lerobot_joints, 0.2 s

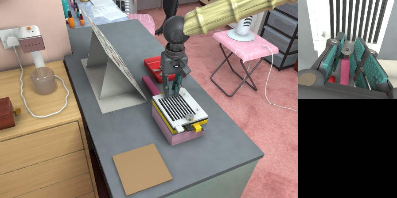R joints 136 28 35 97 -49 -63 74, 781 -190 122, 0 0 -100, 58 82 0, 21. Torso joints 506. Base. Camera 331 394 705, 52 -55 -65, -71 -70 2
{"j1.pos": 135.6, "j2.pos": 27.5, "j3.pos": 35.0, "j4.pos": 96.5, "j5.pos": -49.0, "j6.pos": -62.8, "j7.pos": 74.0, "grip.pos": 19, "t1.pos": 505.8, "forward.pos": 0.0, "left.pos": 0.0, "turn_left.pos": 0.0}

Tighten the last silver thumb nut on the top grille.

{"j1.pos": 138.3, "j2.pos": 23.6, "j3.pos": 29.4, "j4.pos": 96.3, "j5.pos": -42.4, "j6.pos": -59.3, "j7.pos": 99.1, "grip.pos": 0, "t1.pos": 504.1, "forward.pos": 0.0, "left.pos": 0.0, "turn_left.pos": 0.0}
